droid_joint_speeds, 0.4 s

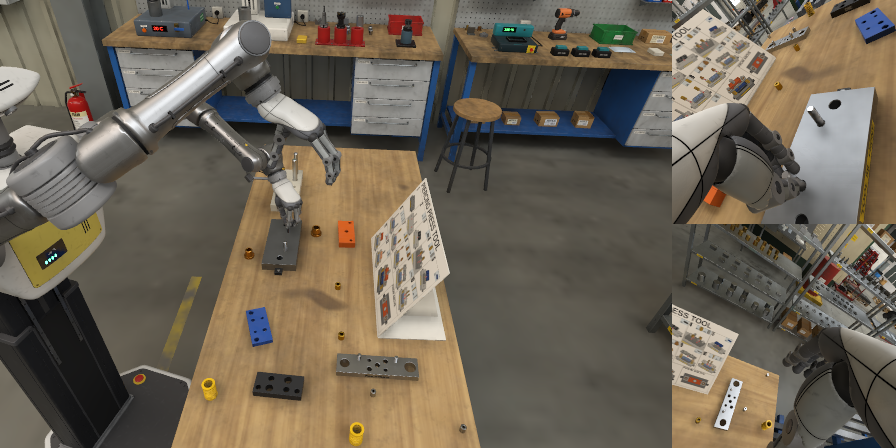R joints 121 23 -68 50 -100 92 -127, 659 130 573, 0 0 -100, 100 0 0, 104, tips 9 -10 133, 25 112 135, 7 113 135, -11 113 131. L joints -21 86 -6 114 88 -30 -18, 449 541 66, 2 -1 -100, -87 50 -3, 4, tips 17 -40 134, 26 -60 136, 7 -60 136, -11 -46 60. Torso joints 833. Base. Camera 918 -565 1031, -20 75 -63, 96 29 3

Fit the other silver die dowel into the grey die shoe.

[0.00, 0.00, 0.00, 0.00, 0.00, 0.00, 0.00, 0.00, 0.000, 0.000, 0.000, 0.000, 0.000, 0.000, 0.000, 0.000, 0.000, 0.000, 0.000, 0.000, 0.00, 0.00, 0.00, 0.00, 0.00, 0.00, 0.00, 0.92, -0.001, 0.006, 0.002, 0.001, -0.010, -0.001, 0.000, -0.008, 0.001, 0.000, 0.000, 0.000, 0.000, 0.000, 0.000, 0.000]
